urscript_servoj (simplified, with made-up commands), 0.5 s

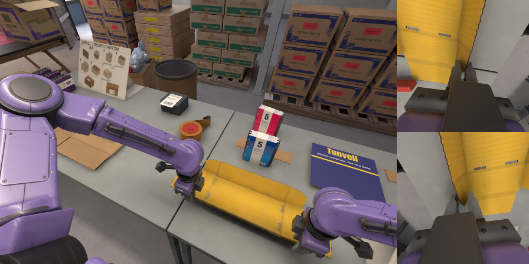R joints 124 34 42 122 -61 -63 -2, 405 -142 50, 0 0 -100, 100 2 0, 24. L joints 127 47 37 125 -64 -67 -6, 399 203 50, -1 0 -100, -100 -2 1, 12. Torso joints 694. Base. Head 26 43. Camera 125 37 636, 66 32 -68, 44 -90 0
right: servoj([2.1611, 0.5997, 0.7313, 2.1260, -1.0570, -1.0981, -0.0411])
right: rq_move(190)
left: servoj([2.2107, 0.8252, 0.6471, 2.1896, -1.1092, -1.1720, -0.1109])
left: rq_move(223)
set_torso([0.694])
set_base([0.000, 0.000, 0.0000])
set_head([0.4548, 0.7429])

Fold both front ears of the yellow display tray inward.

right: servoj([2.1370, 0.6051, 0.7579, 2.0935, -1.0451, -1.1274, -0.1890])
right: rq_move(234)
left: servoj([2.1887, 0.8214, 0.6737, 2.1574, -1.0915, -1.1949, -0.2579])
left: rq_move(236)
set_base([0.000, 0.000, 0.0001])
